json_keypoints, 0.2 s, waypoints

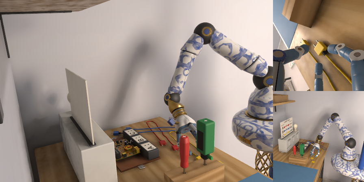R 450 -6 37, 10 77 -63, -7 -62 -78, 43, tips 0 -29 146, 25 15 146, -25 15 146. Base. Camera 1015 659 520, -42 -87 -26, -89 45 -6
{"arm": {"points": [438.9, -99.0, 112.6, 452.4, 13.4, 62.0, 448.2, -25.7, 13.0], "thumb": [0.0, -29.4, 146.5], "index": [25.3, 14.6, 146.2], "middle": [-25.3, 15.2, 146.2]}, "base": [0.0, 0.0, 0.000]}

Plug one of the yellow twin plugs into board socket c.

{"arm": {"points": [435.2, -80.7, 108.0, 450.3, 31.5, 57.1, 445.8, -8.1, 7.9], "thumb": [0.0, -29.7, 146.5], "index": [25.6, 14.8, 146.2], "middle": [-25.6, 15.4, 146.3]}, "base": [0.1, -0.1, 0.000]}
